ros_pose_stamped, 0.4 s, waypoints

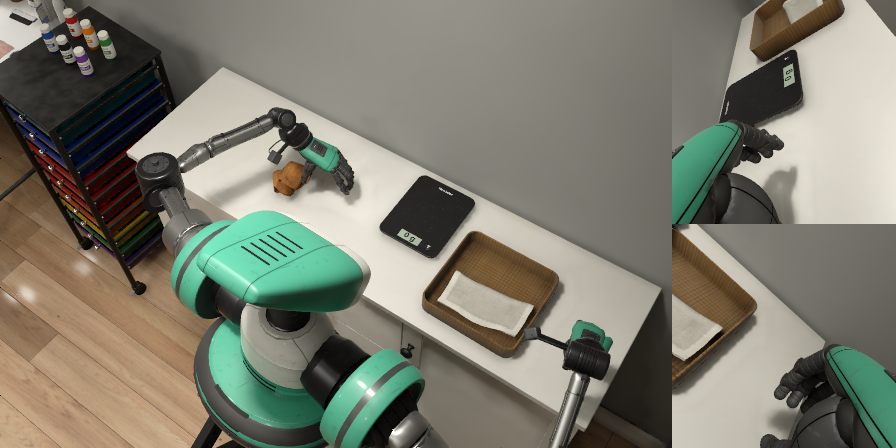R 459 -371 956, 0 2 -100, 97 26 0, 34, tips 15 22 124, 21 71 126, 4 72 126, -13 72 122, -28 74 109. L 477 358 878, -2 -2 -100, -43 90 -1, 96, tips 15 12 123, 21 -105 124, 4 -106 125, -12 -107 122, -28 -104 102. Base. Camera -282 -512 2328, 39 43 -82, 70 -72 -5
right_pose: {position: {x: 0.4590, y: -0.3711, z: 0.9561}, orientation: {x: -0.608, y: -0.794, z: -0.006, w: 0.007}}
right_gripper: {position: 0.0343}
right_thumb: {thumb_x: 0.0153, thumb_y: 0.0223, thumb_z: 0.1244}
right_index: {index_x: 0.0211, index_y: 0.0715, index_z: 0.1257}
right_middle: {middle_x: 0.0038, middle_y: 0.0716, middle_z: 0.1256}
right_ring: {ring_x: -0.0126, ring_y: 0.0719, ring_z: 0.1216}
right_little: {little_x: -0.0276, little_y: 0.0740, little_z: 0.1093}
left_pose: {position: {x: 0.4770, y: 0.3578, z: 0.8778}, orientation: {x: 0.222, y: -0.975, z: 0.008, w: 0.010}}
left_gripper: {position: 0.0960}
left_thumb: {thumb_x: 0.0153, thumb_y: 0.0122, thumb_z: 0.1230}
left_index: {index_x: 0.0211, index_y: -0.1053, index_z: 0.1244}
left_middle: {middle_x: 0.0038, middle_y: -0.1059, middle_z: 0.1253}
left_ring: {ring_x: -0.0123, ring_y: -0.1072, ring_z: 0.1220}
left_little: {little_x: -0.0277, little_y: -0.1044, little_z: 0.1022}
base: {forward: 0.0000, left: 0.0000, turn_left: 0.000}

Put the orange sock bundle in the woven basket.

right_pose: {position: {x: 0.4591, y: -0.3711, z: 0.9559}, orientation: {x: -0.608, y: -0.794, z: -0.006, w: 0.007}}
right_gripper: {position: 0.0341}
right_thumb: {thumb_x: 0.0153, thumb_y: 0.0222, thumb_z: 0.1244}
right_index: {index_x: 0.0211, index_y: 0.0713, index_z: 0.1257}
right_middle: {middle_x: 0.0039, middle_y: 0.0721, middle_z: 0.1254}
right_ring: {ring_x: -0.0125, ring_y: 0.0718, ring_z: 0.1213}
right_little: {little_x: -0.0278, little_y: 0.0736, little_z: 0.1089}
left_pose: {position: {x: 0.4639, y: 0.4750, z: 0.8648}, orientation: {x: 0.108, y: -0.994, z: 0.002, w: 0.004}}
left_thumb: {thumb_x: 0.0153, thumb_y: 0.0118, thumb_z: 0.1227}
left_index: {index_x: 0.0208, index_y: -0.1049, index_z: 0.1245}
left_middle: {middle_x: 0.0038, middle_y: -0.1061, middle_z: 0.1253}
left_ring: {ring_x: -0.0123, ring_y: -0.1073, ring_z: 0.1219}
left_little: {little_x: -0.0283, little_y: -0.1042, little_z: 0.1024}
base: {forward: 0.0000, left: -0.0001, turn_left: 0.000}
